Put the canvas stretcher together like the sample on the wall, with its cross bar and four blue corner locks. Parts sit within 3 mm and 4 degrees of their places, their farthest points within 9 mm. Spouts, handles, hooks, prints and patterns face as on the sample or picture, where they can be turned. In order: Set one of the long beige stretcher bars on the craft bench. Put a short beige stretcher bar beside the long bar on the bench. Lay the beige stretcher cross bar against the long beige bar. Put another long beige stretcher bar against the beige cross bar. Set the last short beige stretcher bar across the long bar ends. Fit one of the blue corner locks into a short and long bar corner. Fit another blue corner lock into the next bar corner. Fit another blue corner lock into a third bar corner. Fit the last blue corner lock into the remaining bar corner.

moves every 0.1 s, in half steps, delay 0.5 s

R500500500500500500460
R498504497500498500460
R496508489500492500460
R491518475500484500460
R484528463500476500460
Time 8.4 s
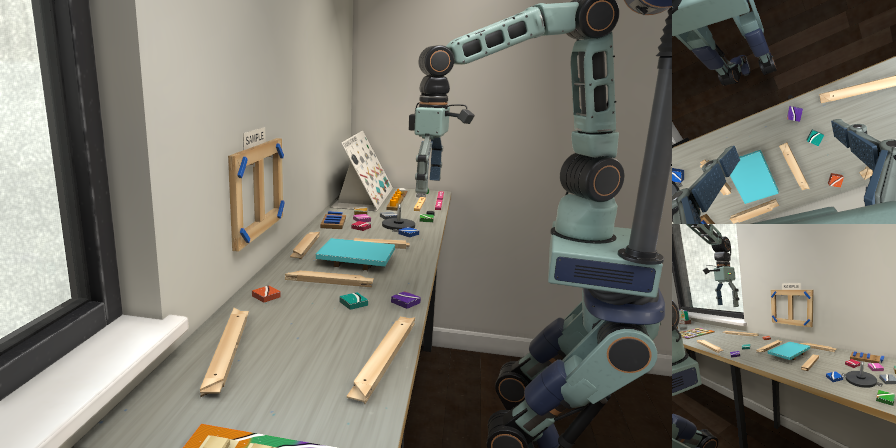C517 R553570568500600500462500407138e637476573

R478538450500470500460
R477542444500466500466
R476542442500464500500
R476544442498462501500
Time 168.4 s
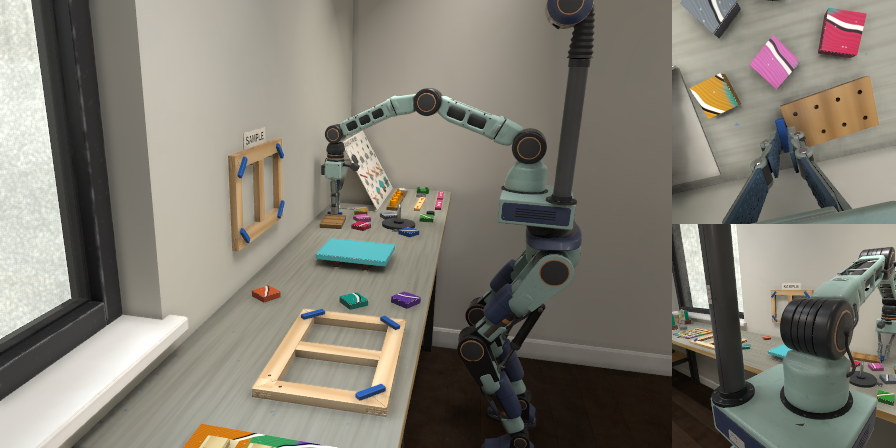C517 R500633755500600500478500403013e578533728

R500492500
R500478500
R500456500
R501440497
R501426481499504498500
R501426458499508498500
R500450428500514500500
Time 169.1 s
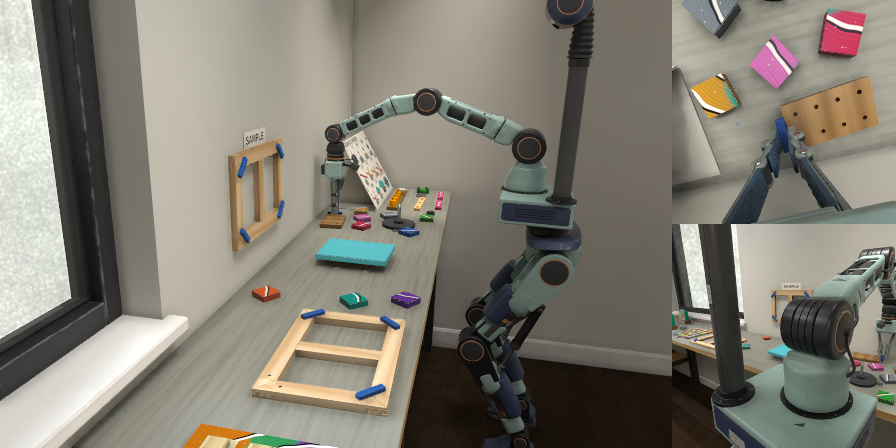C517 R500632755500600500478500403013e578532728

R501478405500518500500
R500494396501520497500
R500498396499520498500
R501500398500520500500
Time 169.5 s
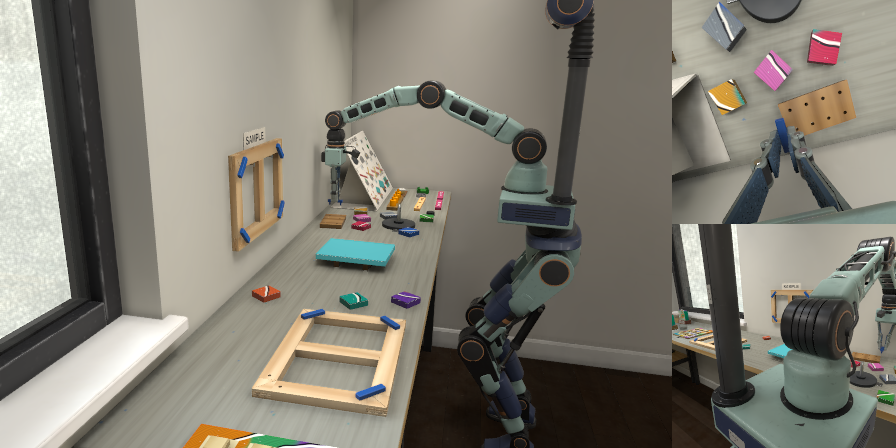C517 R500618752500600500476500403013e580526727

R501500398500520500500
R502500395500520500500
R502502395499520498500
R502500395499518498500
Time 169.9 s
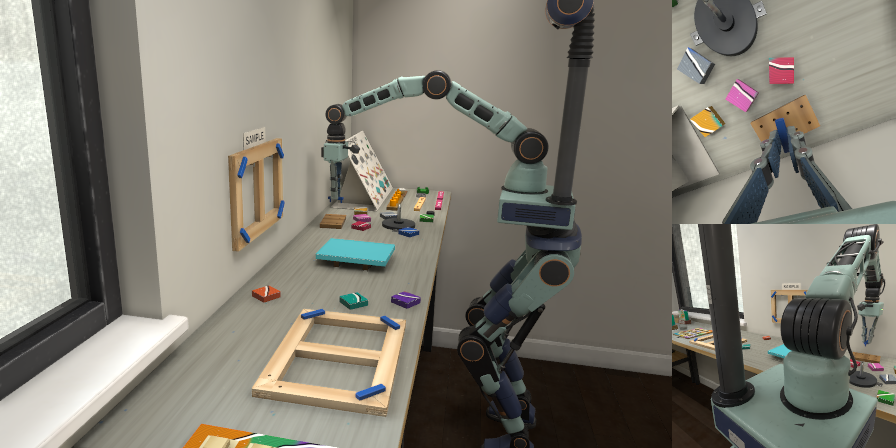C517 R501613732500600500463500407013e582518716

R502500395498518501500
R503500397498520501500
R501500398500520500500
R500500396500520500500
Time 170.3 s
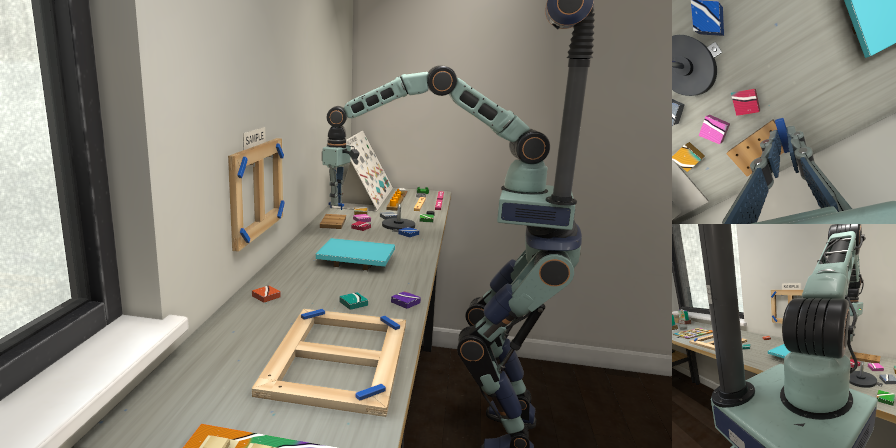C517 R501613710500600500449500414013e583514705

R502500395500520500500
R501500398500520500500
R501502398498520501500
R502502395497520499500
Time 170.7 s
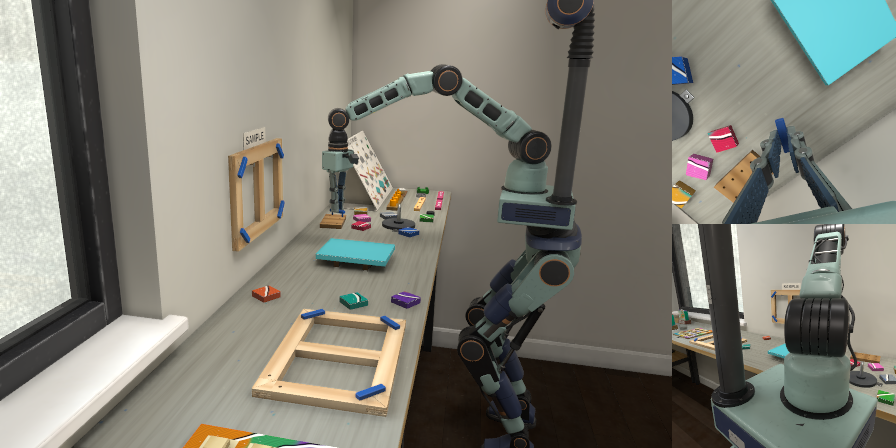C517 R501613688500600500437500422013e583513694

R501498398500520500500
R501500405500518500500
R503500417500516500500
R501500442498512501500
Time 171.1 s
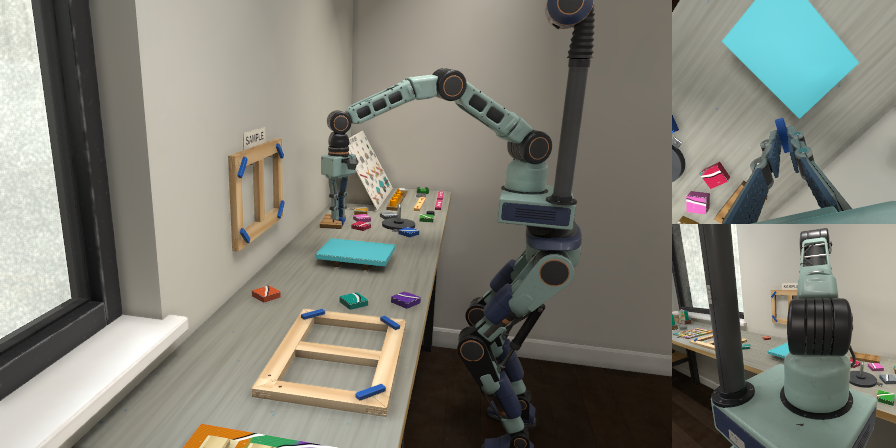C517 R501613665500600500426500433013e583516682

R501500462498506501500
R500500484
hold
hold
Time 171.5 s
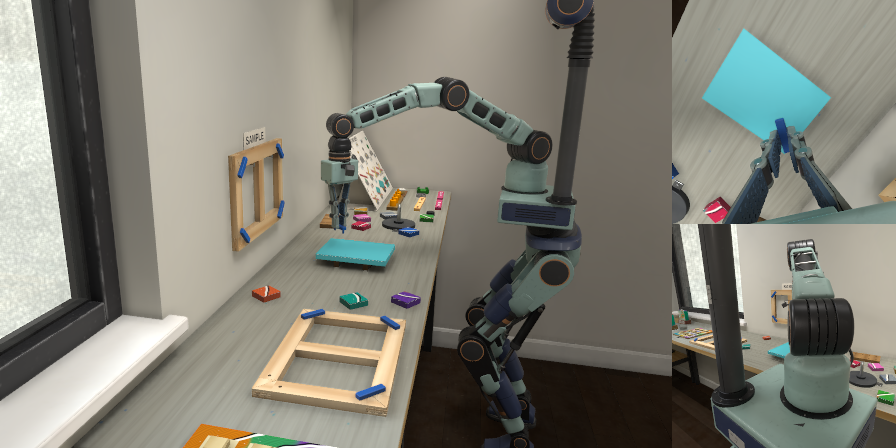C517 R502613644500600500417500444013e583523671

hold
R500500500
hold
B500501500
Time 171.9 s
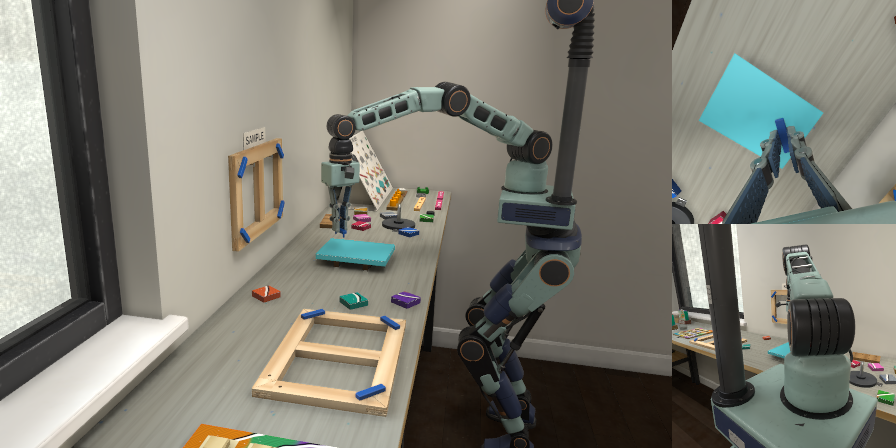C517 R502613637500600500415500448013e583526666

B499503500
B499506500
B499508500
B498510500
B498511500
B498514500
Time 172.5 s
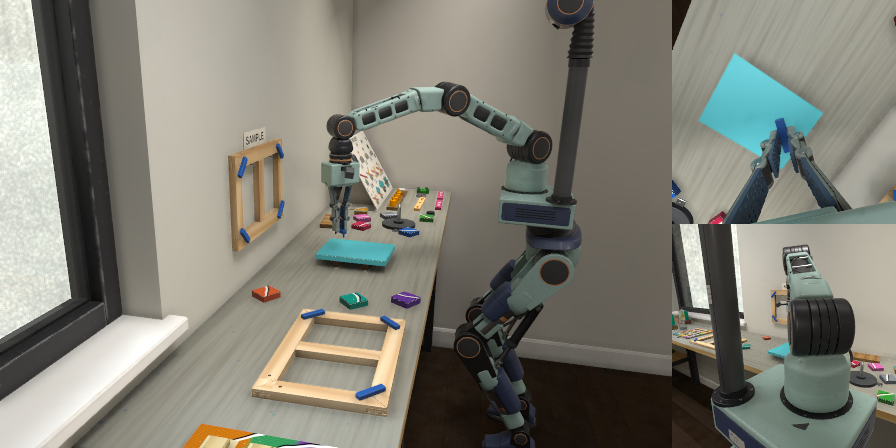C517 R502613637500600500415499448013e583526666

B497516500
R499500498502502499500 B496518500
R500500500 B496520500
R500500500500500500500 B497522500
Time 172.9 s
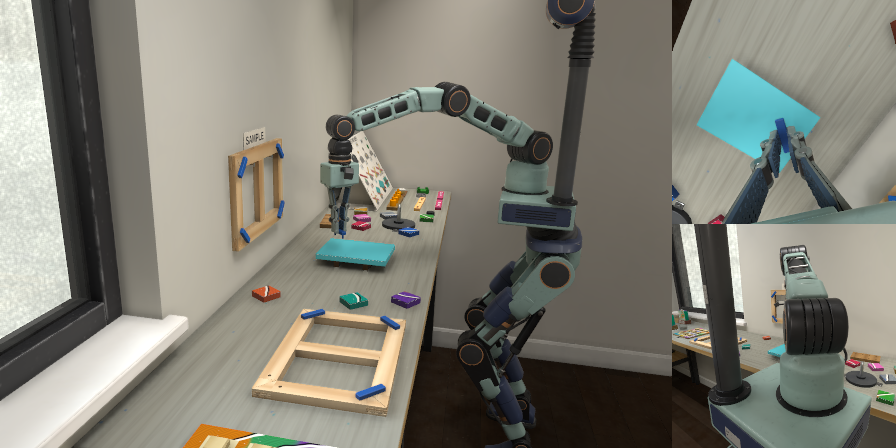C517 R501613633500600500415499448013e582526662

B496523500
R500500500 B496525500
B495527500
B495529500
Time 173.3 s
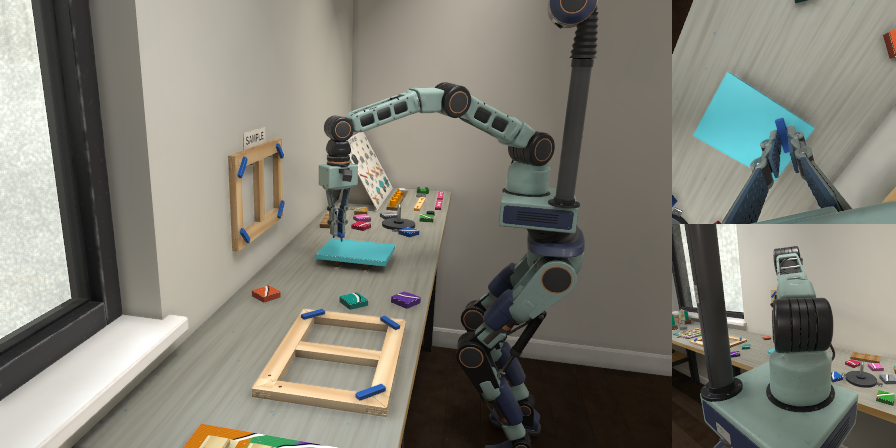C517 R500613627500600500415500448013e581527656

B494530500
B494531500
B494533500
B494535500
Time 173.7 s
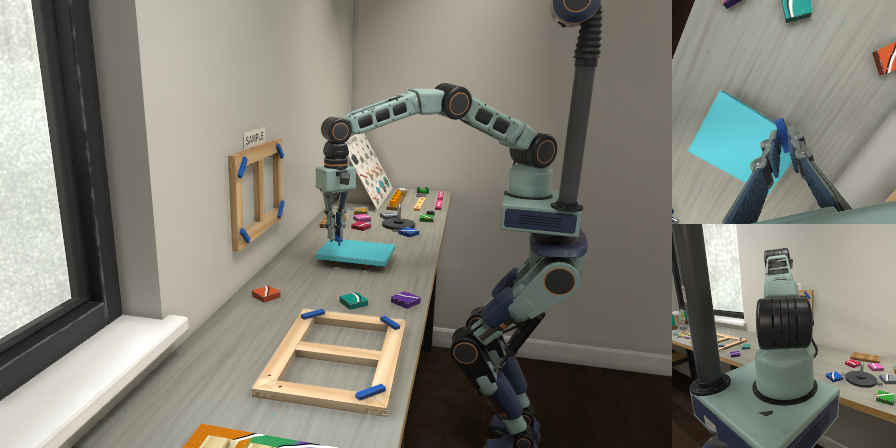C517 R498613617500600500415500448013e579527646

B494535500
B494536500
B494537500
B493538500
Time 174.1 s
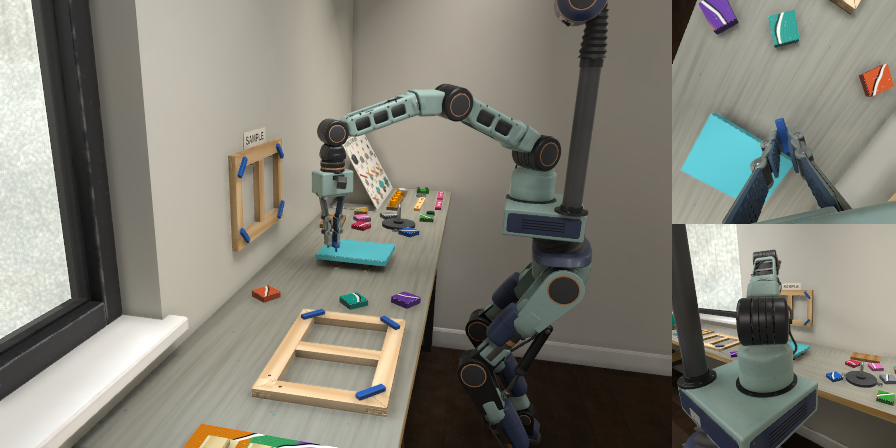C517 R496613604500600500415500448013e577527634

B493539500
B493540500
B493540500
B493541499
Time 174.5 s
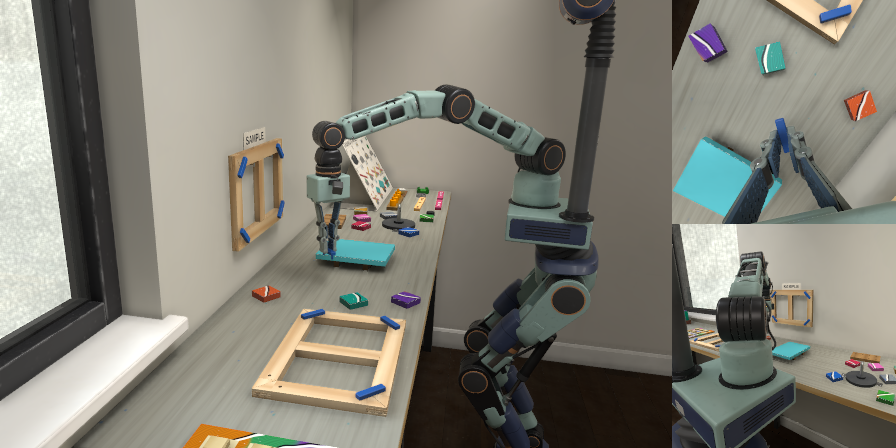C517 R493613589500600500415500448013e574527618

B493541499
B493540500
B492540501
B492540500
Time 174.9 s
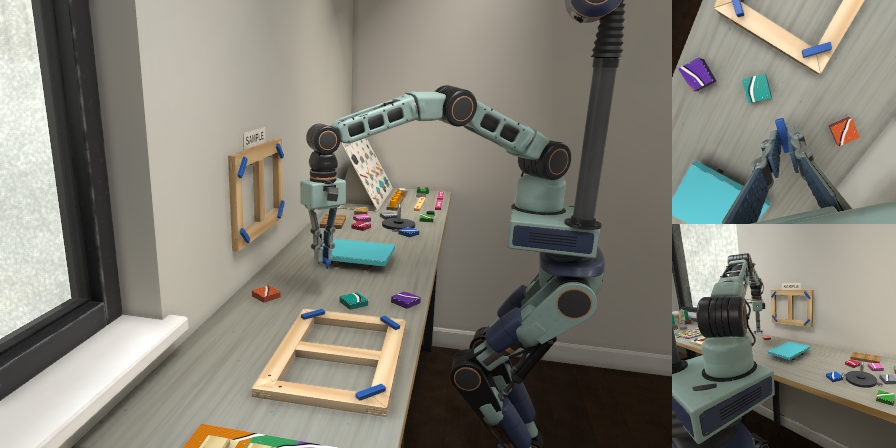C517 R490613572500600500415500448013e571527602

B493541500
B493540500
B493540500
B493540500
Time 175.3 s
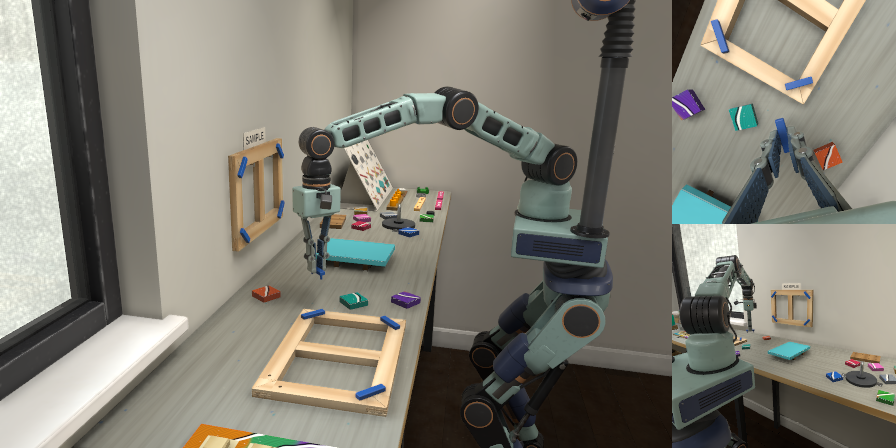C517 R487613555500600500415500448013e568527584

B493539500
B493537500
B494536500
B494536500
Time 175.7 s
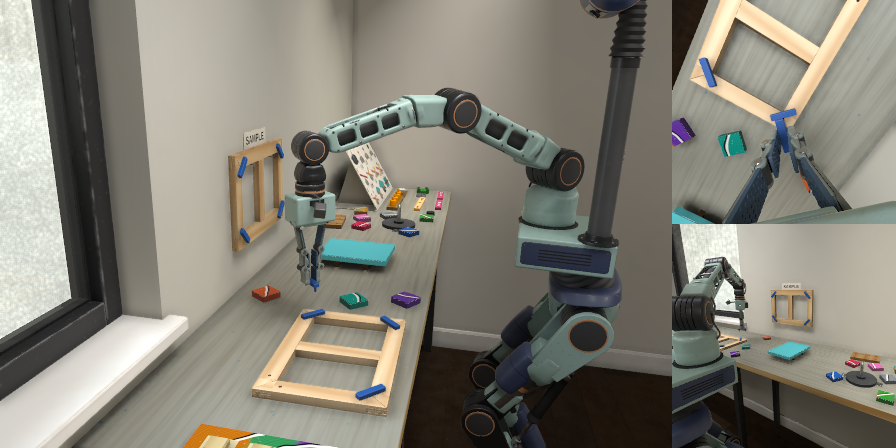C517 R484613537500600500415500448013e565527566

B494535500
B494533500
B494532500
B494532499
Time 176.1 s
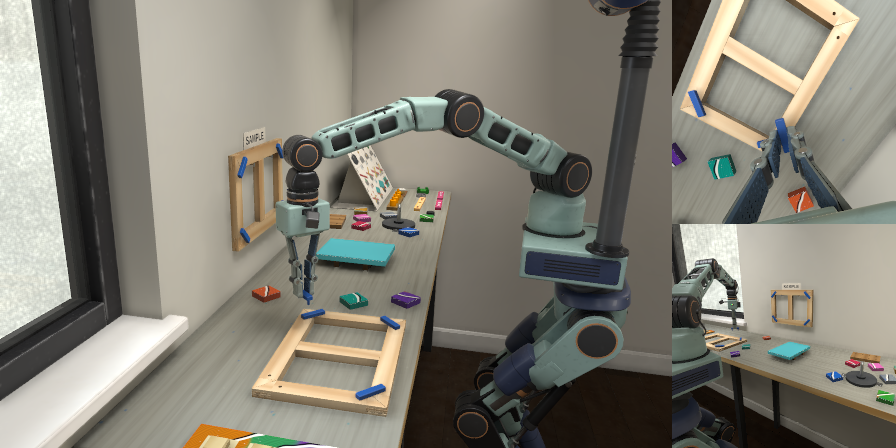C517 R481613520500600500415500448013e562527549

B495530500
B495528500
B495526500
B496524500
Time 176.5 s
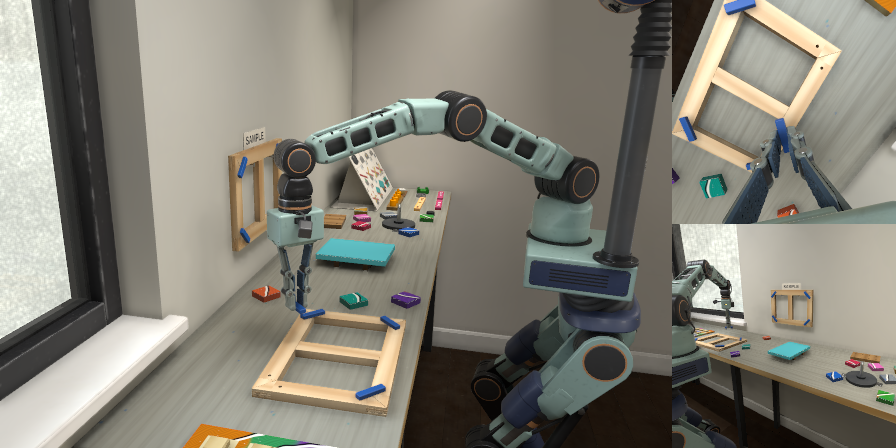C517 R478613505500600500415500448013e559527534

B496523500
B496521500
B497519500
B497517500
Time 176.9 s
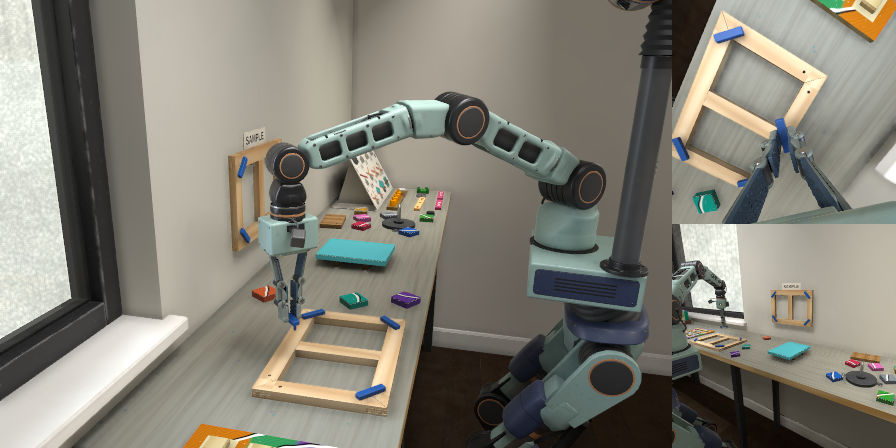C517 R476613492500600500415500448013e557527521

B497515500
B498513500
B498511500
B499509500
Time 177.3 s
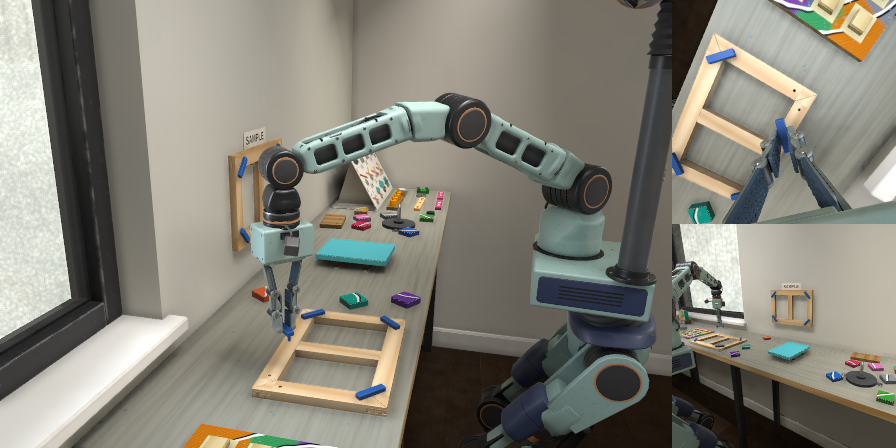C517 R474614482500600500415500448013e555527511

B499506500
B499504500
hold
hold
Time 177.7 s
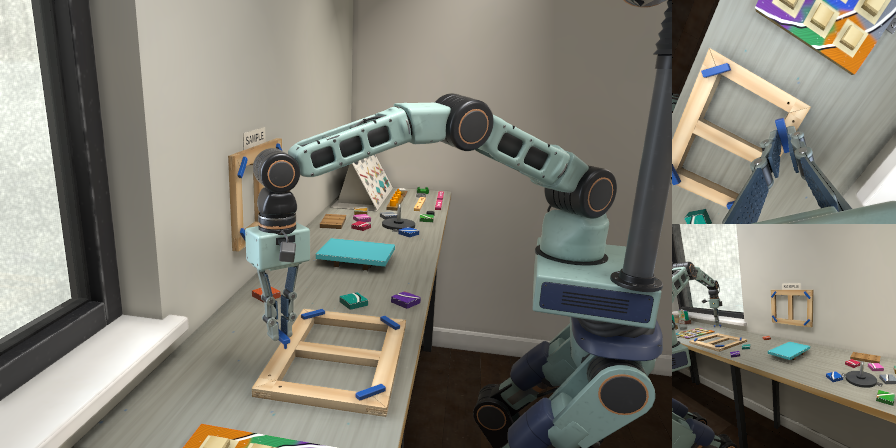C517 R473613475500600500415500448013e554527505

hold
R499512498
R497526495
R496540489
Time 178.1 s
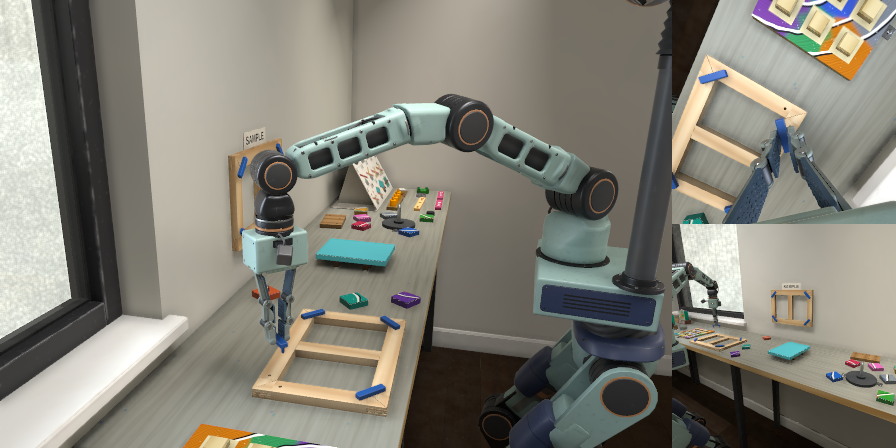C517 R472614472500600500415500448013e553527502

R496546489
R495542491
R496534493
R497526495
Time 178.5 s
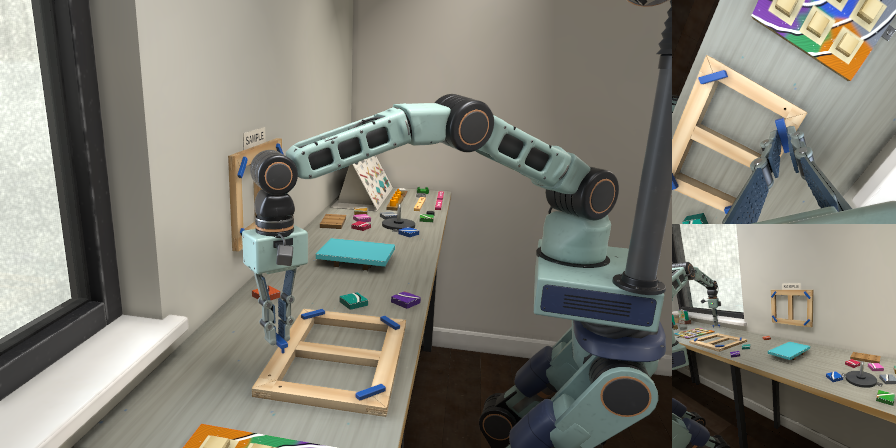C517 R472614472500600500414500448013e553527502

R499522498
R500520500
R501522502
R501522502
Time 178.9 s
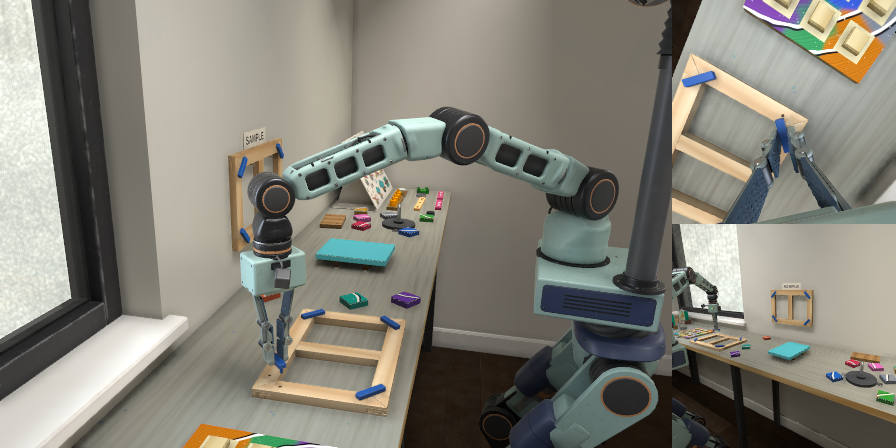C517 R471623470500600500415500448013e551533500

R500520500
R500518500
hold
hold
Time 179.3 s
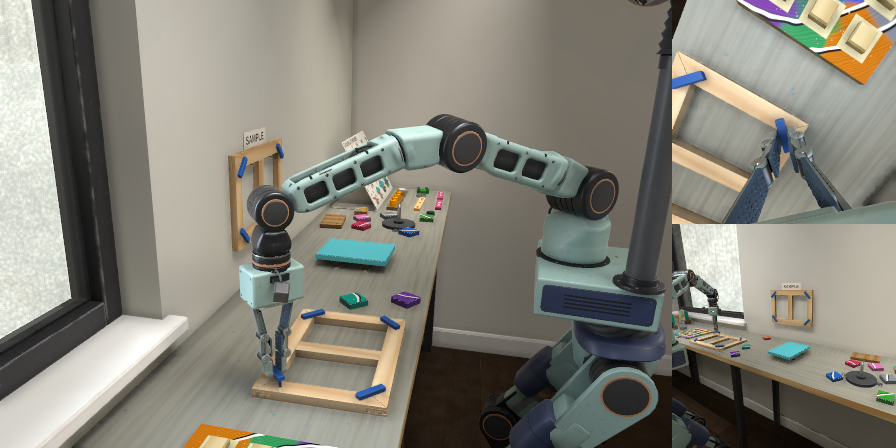C517 R471628469500600500415500448013e550536499

hold
R502522499
R502532499
R500532500
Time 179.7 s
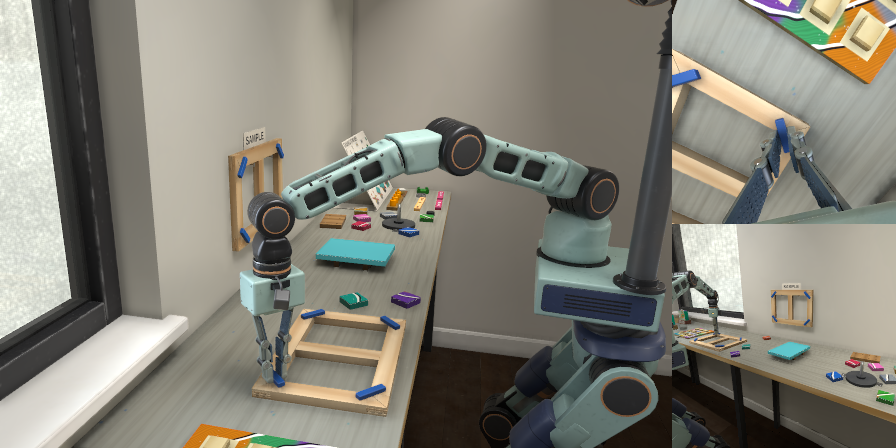C517 R471631469500600500415500448013e550537499

hold
hold
R497540499504500491500
R497546499505500488500
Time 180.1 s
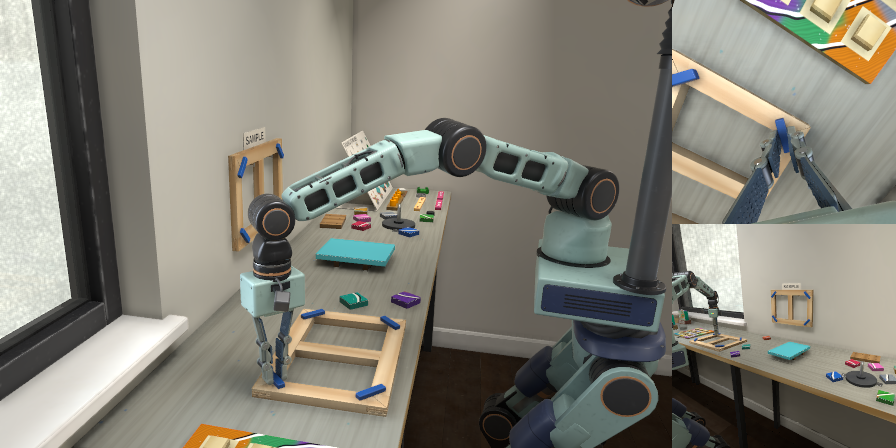C517 R471631470499600500415499448013e550537499

R500548500500500500500
R503548501492500514500
R503548501494500506500
R497546499506500487500
hold
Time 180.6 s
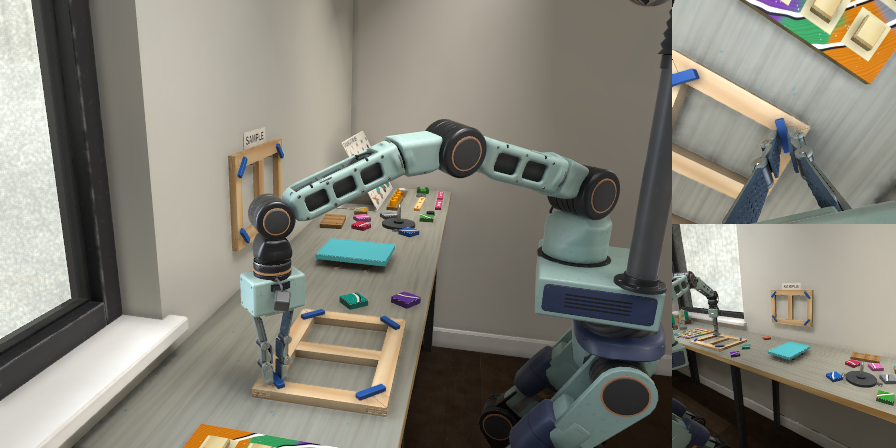C517 R471631469501600501415501448013e549541499

R500546500497500502500
R503546501492500514500
R503546501498500504500
R500544500505500493500
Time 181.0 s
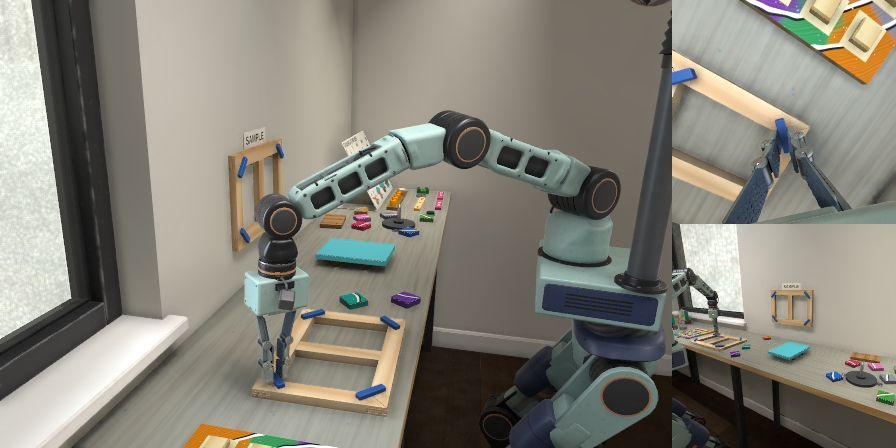C517 R471632470496600498415496448013e550535500

R500544500504500491500
hold
hold
R499546498504500491500
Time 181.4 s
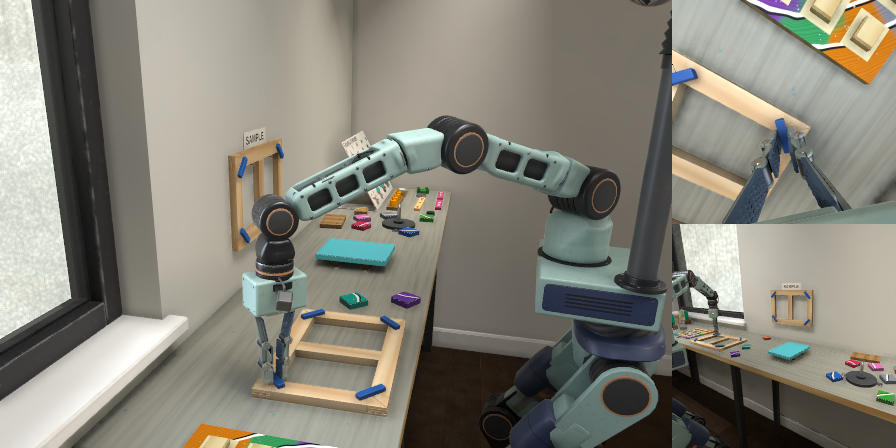C517 R471632470496600498415496448013e550535499

R499548498506500487500
R500548500501500497500
R503548501491500512500
R503548501
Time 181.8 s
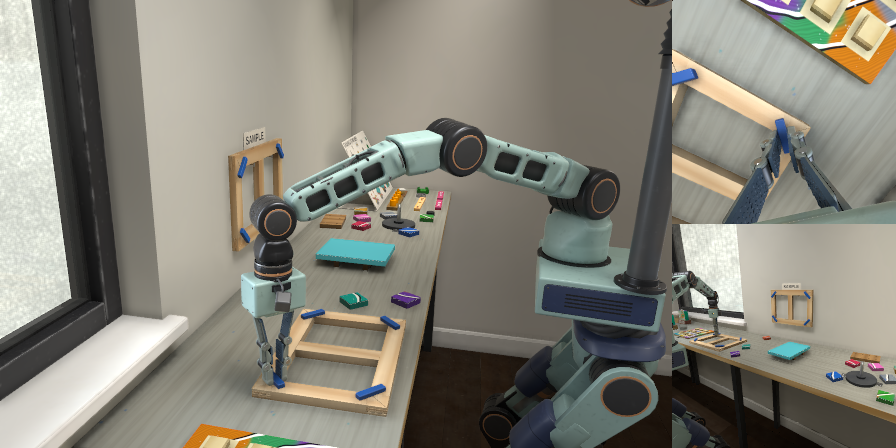C517 R471632470499600499415498448013e549538499

R500548500501500497500
R500548500504500491500
R500546500503500494500
hold
